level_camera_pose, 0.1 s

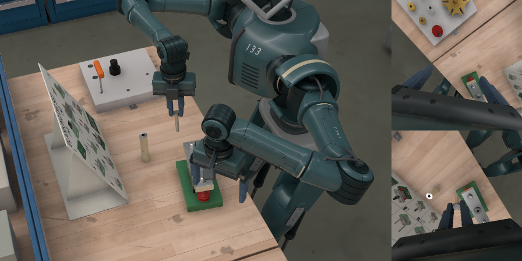R -89 1140 1344, 0 100 1, 100 0 -9, 17. L 22 1100 1017, 0 100 2, -88 -1 48, 110. Base. Camera 1343, -2 67 74, 100 3 0
R478785586500600501600500491017 L505775504500600502412499548110 B500500500

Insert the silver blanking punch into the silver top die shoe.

R484783575500600500600500499011
